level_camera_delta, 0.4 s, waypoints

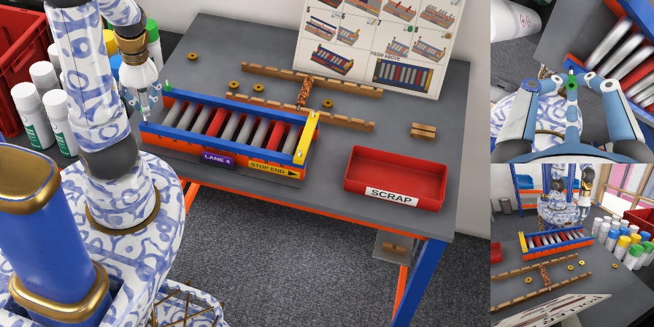R -254 948 1021, -1 100 0, 97 1 -23, 14, tips 0 -15 146, 12 7 146, -14 8 146. Base. Camera 1077, -1 75 66, 100 1 0

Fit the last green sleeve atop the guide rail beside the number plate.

R498507502500500500486t500509496i489494494m511494494 B500500500
